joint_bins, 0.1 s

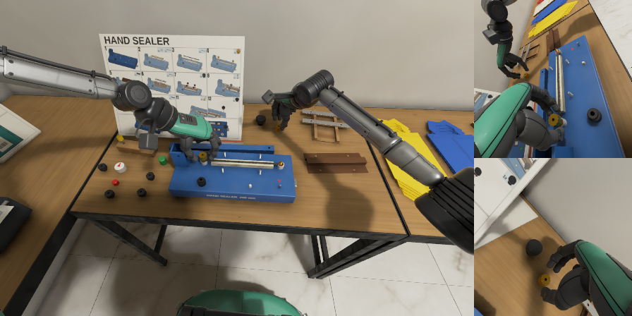R joints 64 23 -56 72 39 -61 25, 667 -92 40, 1 0 -100, 96 26 1, 33, tips 15 23 124, 24 71 125, 6 71 125, -10 40 66, -21 39 59. L joints -48 137 32 109 140 -21 -49, 476 129 78, -1 0 -100, -37 93 1, 27, tips 15 -26 124, 23 -68 125, 6 -68 126, -10 -40 66, -21 -39 59. Torso joints 213. Base. Head 4 43. Camera 151 7 495, 61 6 -79, 8 -100 -1

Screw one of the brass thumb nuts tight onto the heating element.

128 128 128 128 128 128 128 89 128 128 128 128 128 128 128 128 128 128 128 128 128 128 128 138 144 113 135 133 147 148 71 128 128 128 128 128 128 128 128 128 128 128 128 128 128 128 128 128 128 128 128 128
